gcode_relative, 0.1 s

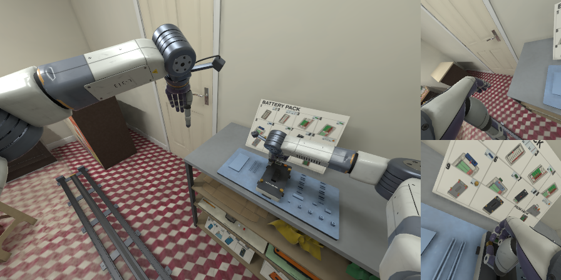R 567 -447 42, 1 1 -100, 46 -89 -1, 3, tips 17 33 107, 18 57 107, 7 45 63, -10 43 56, -22 42 51. L 588 -39 342, 0 0 -100, -100 0 0, 96, tips 15 12 123, 21 -106 124, 4 -106 125, -13 -107 122, -28 -104 102. Base. Camera 134 -19 557, 79 -18 -58, -23 -97 0

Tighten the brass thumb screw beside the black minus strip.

T1 G91 G1 X0.0 Y0.0 Z0.0 A0.0 B0.1 C-11.4 S0.2
